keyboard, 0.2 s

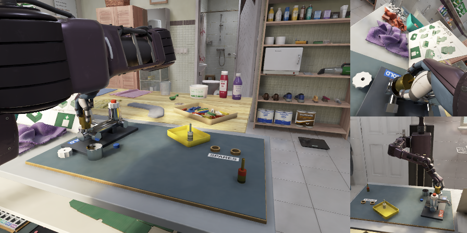R -327 235 742, 0 100 0, -69 0 72, 34, tips 11 16 104, 20 62 105, 5 64 105, -9 35 47, -18 35 43. Base. Camera 1155, 0 30 95, 100 1 0

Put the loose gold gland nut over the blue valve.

> d1 e21 x15
